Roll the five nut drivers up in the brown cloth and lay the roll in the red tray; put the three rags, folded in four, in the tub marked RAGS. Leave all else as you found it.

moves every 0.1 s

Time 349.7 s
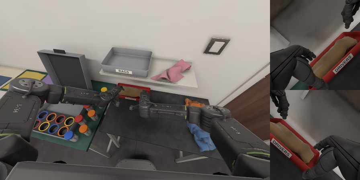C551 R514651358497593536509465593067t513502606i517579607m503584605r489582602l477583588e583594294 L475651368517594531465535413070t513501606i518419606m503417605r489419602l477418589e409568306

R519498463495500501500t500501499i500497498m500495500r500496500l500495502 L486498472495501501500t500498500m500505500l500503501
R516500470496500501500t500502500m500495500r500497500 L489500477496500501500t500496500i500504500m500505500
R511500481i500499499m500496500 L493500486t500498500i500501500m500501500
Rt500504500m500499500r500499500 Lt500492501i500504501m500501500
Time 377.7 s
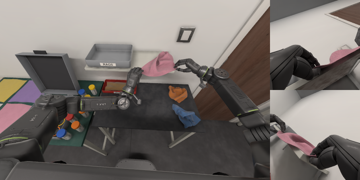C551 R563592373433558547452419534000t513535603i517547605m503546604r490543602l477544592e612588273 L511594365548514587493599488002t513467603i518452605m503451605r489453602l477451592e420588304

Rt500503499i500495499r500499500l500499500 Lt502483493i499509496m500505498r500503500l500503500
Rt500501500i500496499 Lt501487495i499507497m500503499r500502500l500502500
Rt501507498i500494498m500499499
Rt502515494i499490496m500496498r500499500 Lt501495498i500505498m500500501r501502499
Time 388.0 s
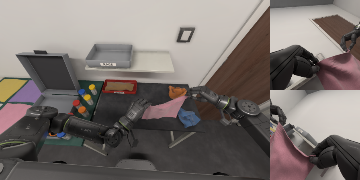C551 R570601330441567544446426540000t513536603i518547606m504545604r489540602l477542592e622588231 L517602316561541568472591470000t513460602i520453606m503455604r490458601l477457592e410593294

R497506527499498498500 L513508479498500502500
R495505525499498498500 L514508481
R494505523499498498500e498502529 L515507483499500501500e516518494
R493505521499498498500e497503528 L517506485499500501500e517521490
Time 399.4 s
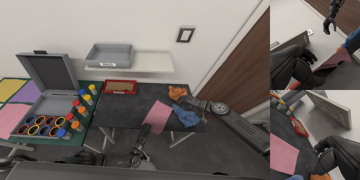C551 R579643342471591531438458567035t512516605i518563606m504563605r489563602l477565592e621589246 L526675312539550577477587456044t512489604i518432605m503432606r489432602l477430592e446625260

R499499499
Rt500498500i500502500m500502500r500502500l500501500
R496502497496504498500t500496500i500505500m500505500r500505500l500504500
R494504495493509496500t500498500i500502500m500502500r500502500l500501500
R492506494491513495500t500494500i500506500m500506500r500506500l500506500
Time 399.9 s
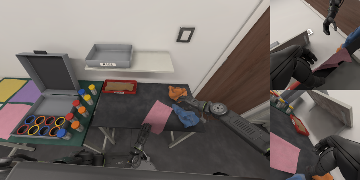C551 R579644341475592528441462571041t512513605i518566606m504566605r489567602l477568592e622586247 L526675312539550577477587456044t512489604i518432605m503432606r489432602l477430592e446625260

R492506493490513495500t500498500i500501500m500501500r500501500l500502500
R491506493490513495500t500493500i500507500m500506500r500507500l500507500
R490506493490513495500t500498500i500502500m500502500r500502500l500501500
R490506493490514495500t500493500i500507500m500507500r500507500l500504499e495512499
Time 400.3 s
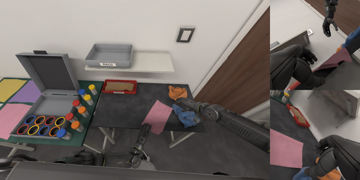C551 R576647339484597520451475584051t512508605i518571606m503571605r489572602l477574592e625580250 L526675312539550577477587456044t512489604i518432605m503432606r489432602l477430592e446625260

R491507494490515494500t500497500i500503500m500503500r500503500e492517498
R491508494490515494500t500492500i500508500m500508500r500508500l500507498
R490508494490514494500t500496500i500503500m500504500r500503500l500502500
R489509493490514494500t500492500i500508500m500508500r500508500l500506498
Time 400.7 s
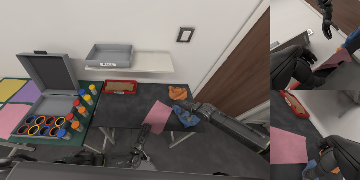C551 R573650336493599509466490593064t512501605i518578606m503578606r489578602l477579590e621587250 L526675312539550577477587456044t512489604i518432605m503432606r489432602l477430592e446625260

R489509493491514495500t500496500i500504500m500504500r500504500
R489509492494516498500t501491499i500508499m500509500r500509500l500507496
R489509491497517501500t501492498i500507498m500509499r500507500l500507496
R488510488499519504500r500507499
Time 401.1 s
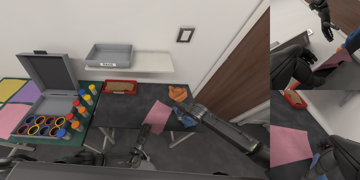C551 R570654333497600501484499599081t513492604i518586605m503586606r489587603l477583588e617594249 L526675312539550577477587455044t512489604i518432605m503432606r489432602l477430592e446625260

R487510487501519505500t500497499i500503499m500503500
R486511487501520505500
R486512488501520505500
R486513489501520505500
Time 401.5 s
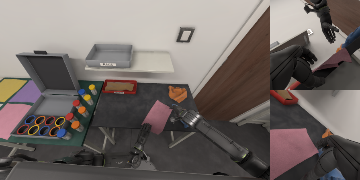C551 R565658329491600503509498600081t513490603i518589604m503590605r489590602l478585587e611602244 L526675312539550577477587456044t512489604i518432605m503432606r489432602l477430592e446625260

R486514490501519505500
R487515493502519505500
R489518497502518505500
R491521501503517505500
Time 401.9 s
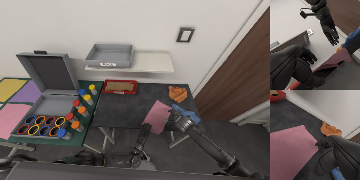C551 R561663327486599507530498595081t513489603i518589604m503590606r489590602l478585587e602611240 L526675312539550577477587456044t512489604i518432605m503432606r489432602l477430592e446625260

R491522503503515504500
R494516502503510502500
hold
R499501500501501500500
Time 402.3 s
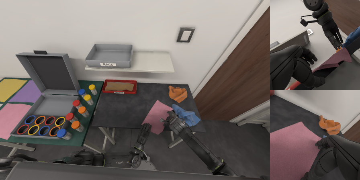C551 R559670328483598513545496589081t513489603i518589604m503590606r489590602l478585587e595616238 L526675312539550577477587455044t512489604i518432605m503432606r489432602l477430592e446625260

hold
hold
R499504499
R499508499e500501502
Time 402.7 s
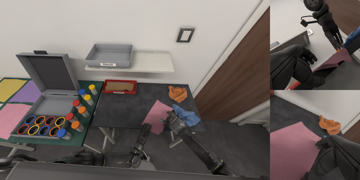C551 R559671328483598513545496589081t513489603i518589604m503590606r489590602l478585587e594616238 L526675312539550577477587456044t512489604i518432605m503432606r489432602l477430592e446625260

R499509499
R500507499
R499504500
R498501500
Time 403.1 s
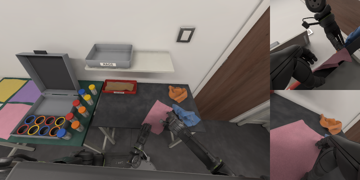C551 R559673329483598513545496589081t513489603i518589604m503590605r489590602l478585587e594616238 L526675312539550577477587456044t512489604i518432605m503432606r489432602l477430592e446625260

R496501501
R494501503
R492501504
R491500505
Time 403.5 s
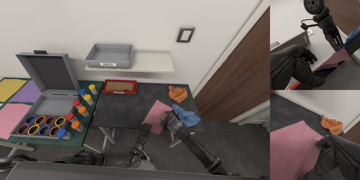C551 R557673330483598513545496589081t513489603i518589604m503590605r489590602l478585587e593617239 L526675312539550577477587456044t512489604i518432605m503432606r489432602l477430592e446625260

R489500506m500499500
R489500506
R492500504
Rt500501500
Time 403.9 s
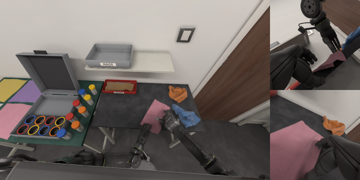C551 R554673332483598513545496589081t512489603i518589604m503590605r489590602l478585587e590618241 L526675312539550577477587455044t512489604i518432605m503432606r489432602l477430592e446625260

hold
R499500499
Rt500501500
R499499499m500499500 Lt501502500i500499500m500499500r500499500l500499500
R499494499 L500501499
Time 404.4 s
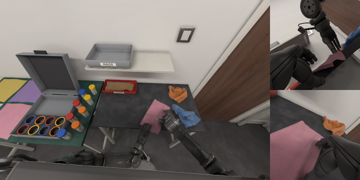C551 R553673332483598513545496589081t512490603i518589604m503590605r489590602l477586587e590619242 L526675312539550577477587456045t512489604i518432605m503432606r489431602l477429592e446625260

R499489499t501502500m500498500r500499500l499502499 L501502499501501500500i500498500m500498500r500498500l500498500
R500485499500498499500t500501500m500499500 L502502498t500502500i500498500m500498500r500498500
R500484500499494499500t500502501i500497501m500497500r500497500l499500500 L502502498t500502500i500498500m500498500r500498500l500498500
R503483501499489497500 L502501498500501499500t500503500i500498500m500498500r500498500l500498500
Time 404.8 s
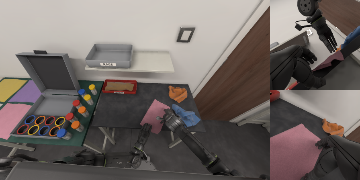C551 R554668332483598512543496590081t513491603i518589604m503588605r489589602l477587586e592618242 L527676312540549577477587456049t513492604i518430605m503430606r489429602l477427592e447625260

R505483502499484495500t500498500i500500501m500497500r500497500l500498501 L503501499500502499500i500498500m500498500r500498500
R508483503498481494500t500500501i500497500m500497500r500497500l500499501 L503501499t500502500i500497500m500497500r500497500l500498500
R511484504498480494500t500503501i500494500m500495500r500495500l500498501 L503501499501501500500t500502500
R513484504498479494500t500507501i500496500 L503501498501501500500t500502500i500498500m500498500r500498500l500498499
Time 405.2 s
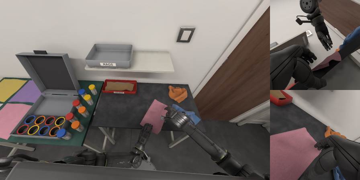C551 R556663333488599507522496597080t513491604i518584606m503584605r489584602l477583588e600612245 L528676311542549577477587457054t513494604i518427605m503427606r489426602l477425592e449625261

R513484504498479494500t500505500i500499499m500495500r500494500l500497501e529474515 L504500498t500502500
R513486504498480494500t500503500i500497499e527473515 L504500499500501500500i500499500
R512488504498480494500t500504500i500494500m500495500r500495500 L504500499500501500500
R509491504498480494500t500505500i500497500m500499500l500497502 L504500499
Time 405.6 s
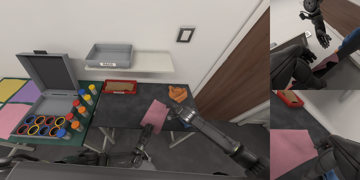C551 R562657335496600502493498600067t513499605i518578605m504578605r489578602l477580589e609603250 L530676311543548576476587458057t513496604i518426605m503426606r489426602l477426592e450625261

R506493503499480495500t500502500i500496500m500496500r500496500l500496502 L504500498501501499500
R503496500502481499500t500500499i500497500m500498500l500496502 L505500498
R501498498506481503500t500503499i500495500m500495500r500496500l500496501 L505499499501501500500
R500499496509482506500l500497501 L506499499500501500500
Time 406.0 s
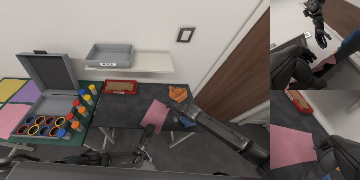C551 R563656335496600505469494595060t513502604i518574605m504574605r489574602l477575592e615596252 L532676311544548576476588459057t513496604i518426605m503426606r489426602l477426592e453625261

R500500495510482507500t500505500i500496500m500495500r500497500l500497500 L506499498500501500500
R500501494510482507500i500499500m500500501l500498500 L507500498
R499501494510482507500t500508500i500496500m500498500r500497500l500497500 L507500498500501500500
R497502493510482508500t500503500i500497500m500498500 L507500499
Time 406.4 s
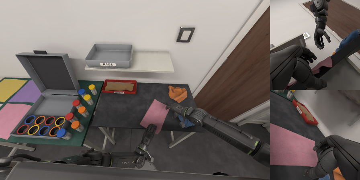C551 R562657334485598515450479584051t513508604i518570605m504572605r489571602l477572592e619590252 L534677310545548576476588459057t513496604i518426605m503426606r489426602l477426592e455625261

R495502493510483508500t500505500i500496500m500495500r500496500l500497500 L507499499500501500500
R494502494509486507500t500505500i500497500m500498500 L507499498
R500502495507490505500t500513499i500493500m500497500 L505499498500501500500
R504503495506492503500t500502500i500499500m500499500 L504500499
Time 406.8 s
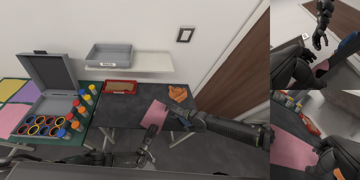C551 R561658332474594522439466572038t513516604i518565605m504568605r489567602l477569592e622578262 L537677310545548575475588459057t513496604i518426605m503426606r489426602l477426592e457625261

R502503493506490503500t500507500i500495500m500496500r500498500l500498500 L505500499
R496505490507487505500t500498501i500501500m500499500 L507499498501501499500
R493507488508484506500t500505500i500497500m500499500r500497500l500496500 L508499498
R492509487509482507500t500498500i500500501m500498500 L509500498
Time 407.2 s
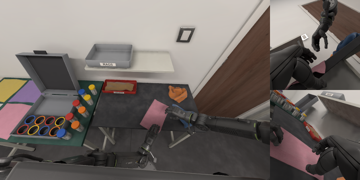C551 R561659330466590526432457560035t513517605i518564605m504566605r489566602l477567592e621573270 L539677310546547575475588460057t513496604i518426605m503426606r489426602l477426592e460624261

R492509489508484506500i500499500m500497500 L508499499500501500500
R494506493 L505499499
R496502496502495501500
hold
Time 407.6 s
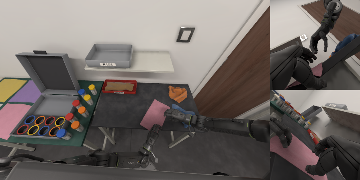C551 R558662327458586527427450546035t513516604i518562605m504563605r489564602l477565592e619574273 L542677310547547575475588460057t513496604i518426605m503426606r489426602l477426592e463624261

hold
hold
L499499498t500496500i500504500m500504500r500504500l499502500
L498499498t500494500i500503500m500501499r500506500l499504500
L498499497t500498500i500502500m500502500r500502500l499500500
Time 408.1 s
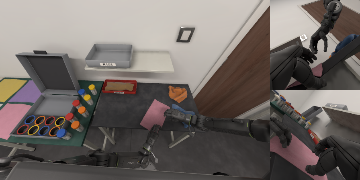C551 R558662327457586527426450545035t513515604i518563605m504563605r489564602l477565592e619574274 L542676309547547575475588460052t513493604i518428605m503428605r489429602l477430593e462624261

L498499497t500495500i500505500m500505500r500505500l500502499
L498498497t500495500r500505500l500505498
Lt500493500i500507500m500507500r500508500
L498498498t500490500i500510500m500510500l499503498
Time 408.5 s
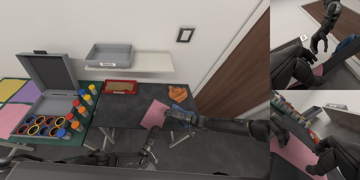C551 R558662327457586527426450545035t513515604i518563605m504563605r489564602l477565592e619574274 L541676309547547575475588460043t513488604i518433605m503432605r489434602l478435593e461624260

L497499497t500494500i500507500m500507500r500507500l499505499
L497499497t500491500i500505500m500507500
L498498497t500495500i500507500m500507500r500507500l500507500
Lt500491500i500505500l500505500
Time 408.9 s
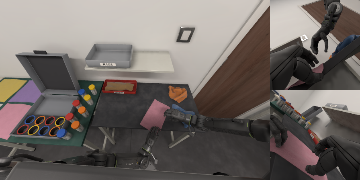C551 R558662327457586527426450545035t513515604i518563605m504563605r489564602l477565592e619574274 L541676308547547575475588460023t513478605i518442606m503443606r489442602l477441592e460624260

L498498497t500496500i500506500m500506500r500505500l500505500
Lt500496500i500506500m500506500r500505500l500505500
L498498497t500496500i500506500m500506500r500505500l500505500
Lt500495500i500506500m500506500r500505500l500505500
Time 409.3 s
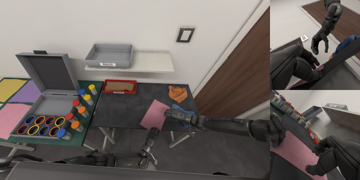C551 R558662327457586527426450545035t513515604i518563605m504563605r489564602l477565592e619574274 L540675307547547575475588460010t513473605i518450606m503450606r489448602l477448592e459625260

Lt500495500i500506500m500506500r500505500l500505500
Lt500495500i500506500m500506500r500505500l500505500
Lt500495499i500507499m500506499r500505500l500505500
Lt500495499i500507498m500506499r500506500l500505500
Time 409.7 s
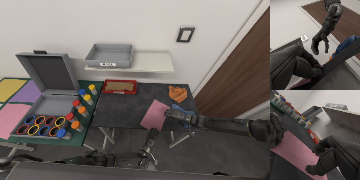C551 R558662327457586527426450545035t513515604i518563605m504563605r489564602l477565592e619574274 L540675307547547575475588461000t513468605i518456606m503456606r489454602l477454592e459625260

Lt500494500m500506499r500506500l500505500
Lt500495499i499503499m501502499r501507499l500505500
Lt501487496i499507498m501504498r501504498
Lt503478491i498513495m501508496r501506497
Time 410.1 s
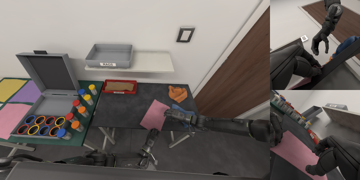C551 R558662327457586527426450545035t513515604i518563605m504563605r489564602l477565592e619574274 L541675307547547575475589461000t512467605i518457606m503458606r489456604l477460592e459625260

Lt503474488i498515493m501509495r501506497
Lr501505498
Li497515493m501509496r502505498
hold
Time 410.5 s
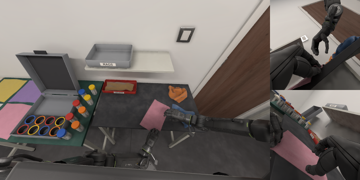C551 R558662327457586527426450545035t513515604i518563605m504563605r489564602l477565592e619574274 L541675307547547575475589461000t512466605i518457606m505459606r489457603l477460592e459625260

hold
L498496503
L496489506
L494482510
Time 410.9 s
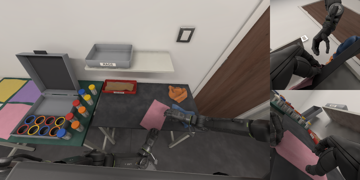C551 R558662327457586527426450545035t513515604i518563605m504563605r489564602l477565592e618574274 L540674308547547575475588460000t512466605i518458606m504461606r490461601l477460592e457625261

L493477511
L492476512
L491475513
L490475515
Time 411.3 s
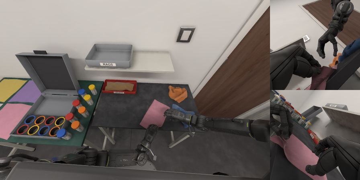C551 R558662327457586527426450545035t513515604i518563605m504563605r489564602l477565592e619574274 L538665313547547575475588460000t512466605i518458606m503461606r490462601l477460592e448624263

L489475517
L490481513
L494489507
hold
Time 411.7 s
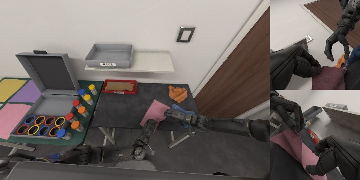C551 R558662327457586527426450545035t513515604i518563605m504563605r489564602l477565592e619574274 L535659317547547575475588460000t512466605i518458606m503461606r490462601l477460592e442623266

L499499500
hold
hold
hold
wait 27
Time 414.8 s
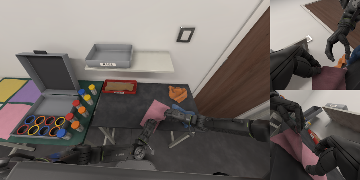C551 R558662327457586527426450545035t513515604i518563605m504563605r489564602l477565592e619574274 L535659318547547575475588460000t512466605i518458606m503461606r490462601l477460592e442623266

R496504496500506501500
R493508493501512501500
R491510491501515501500
R491509492501516501500
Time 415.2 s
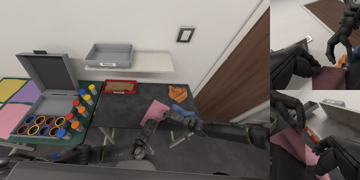C551 R556665325460586533434449555035t513515604i518563605m504563605r489564602l477565592e619578269 L535659318547547575475588460000t512466605i518458606m503461606r490462601l477460592e442623266

R490509493501516501500e498519483
R489508495501516501500
R488507498501513501500
R488506500501510500500
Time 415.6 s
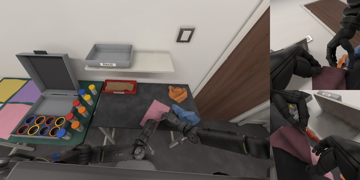C551 R553668325466585540446447565035t513515604i518563605m504563605r489564602l477565592e618585264 L535659318547547575475588460000t512466605i518458606m503461606r490462601l477460592e442623266

R487504502501506500500
R486503504
R487502506
R489502508
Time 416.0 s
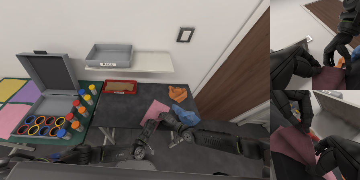C551 R549669326467585542448447567035t513515604i518563605m504563605r489564602l477565592e616589264 L535659318547547575475588460000t512466605i518458606m503461606r490462601l477460592e442623266

R494501509501498500500
R498500510501496500500
R502499512501494500500
R505499513501494501500
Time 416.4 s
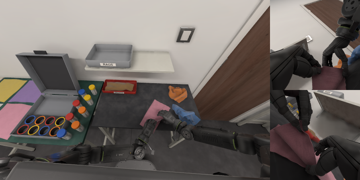C551 R548669331465584541445446564035t513515604i518563605m504563605r489564602l477565592e614590267 L535659318547547575475588460000t512466605i518458606m503461606r490462601l477460592e442623266

R508499515500493501500
R510499515500493500500
R508499511
R504499505
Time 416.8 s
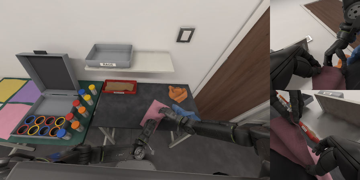C551 R551669335461584538441446559035t513515604i518563605m504563605r489564602l477565592e613587272 L535659318547547575475588460000t512466605i518458606m503461606r490462601l477460592e442623266

hold
hold
hold
hold
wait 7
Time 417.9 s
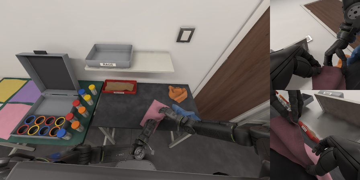C551 R552669335462584538441446559035t513515604i518563605m504563605r489564602l477565592e613587272 L535659318547547575475588460000t512466605i518458606m503461606r490462601l477460592e442623266

R502499504501499501500 L498498500
R505499508501497501500 L497497502
R507499512501496501500 L497496503
R508500513501496501500 L497496503
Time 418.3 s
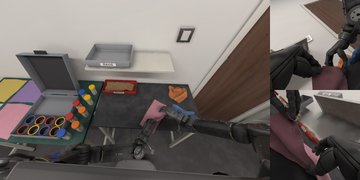C551 R553669338459583538440444557035t513515604i518563605m504563605r489564602l477565592e612586275 L534658318547547575475588460000t512466605i518458606m503461606r490462601l477460592e442623266

R508499513501497501500 L497496502
R507499512501497501500 L497496502
R507498512501496500500 L497496502
R507499512501496500500 L496496503
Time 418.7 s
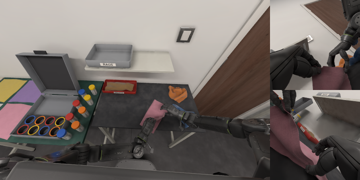C551 R556669342457582537439443554035t513515604i518563605m504563605r489564602l477565592e609586279 L533657319547547575475588460000t512466605i518458606m503461606r490462601l477460592e440623267

R508499513501497500500 L496496503
R508499512501497501500 L496496503
R508499513501496501500 L497496502
R507499512501496501500 L497496502
